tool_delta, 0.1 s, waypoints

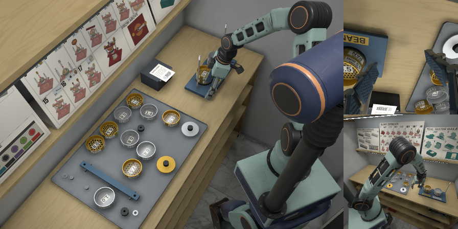R 163 1126 973, -24 97 2, -8 0 -100, 91. Base. Camera 1252, 0 81 59, 100 0 0

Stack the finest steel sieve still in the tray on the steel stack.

R458562519499498505500 B500500500
